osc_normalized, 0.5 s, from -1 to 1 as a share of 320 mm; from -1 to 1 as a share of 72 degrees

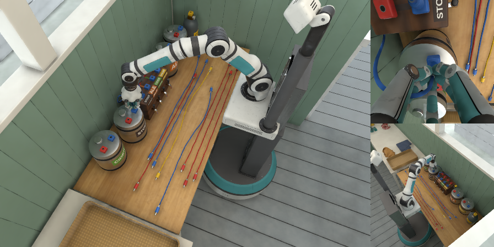R 632 322 246, 9 5 -99, -50 87 0, 7, tips 0 -12 147, 12 -5 148, 7 9 147, -7 9 148, -10 -5 147. Base. Camera 66 958 1395, 20 -47 -86, -92 -38 0

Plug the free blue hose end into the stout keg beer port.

[0.000, -0.001, 0.000, 0.000, 0.000, 0.000, 0.57, 0.000, -0.063, -0.009, 0.051, -0.016, 0.003, 0.025, 0.052, 0.010, -0.031, 0.047, 0.006, -0.047, -0.014, 0.002, 0.000, 0.000, 0.000]
